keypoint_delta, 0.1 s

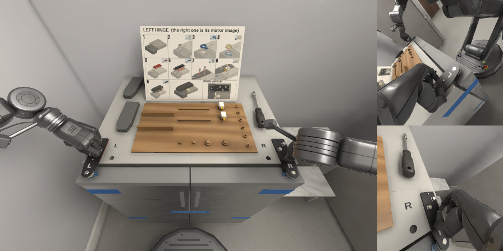R 345 460 262, 7 100 2, 73 -6 68, 2, tips 17 34 106, 18 57 109, 7 45 63, -10 43 56, -22 42 51. L -327 460 266, 2 100 2, -96 1 29, 2, tips 19 -34 107, 19 -56 108, 7 -44 68, -10 -41 60, -21 -40 55. Base. Head 0 43. Camera 466, 0 76 65, 100 0 0

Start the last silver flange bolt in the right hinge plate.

R497501503501499500503500479t501509495i502490494m500500500r500499501l500500500 L499501501511500503493500490t499498499i501505497m500500500r500499499l500500500 B500500500
